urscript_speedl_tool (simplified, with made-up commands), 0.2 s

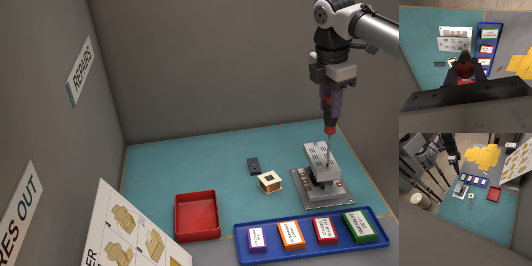R 232 511 860, 0 100 1, 31 1 -95, 31. Base. Camera 785, -7 53 84, 99 13 0

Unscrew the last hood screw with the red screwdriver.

speedl(in_tool([0.004, -0.002, 0.000, 0.04, 0.00, -2.24]), a=5)
rq_move(205)
set_base([0.000, 0.000, 0.00])
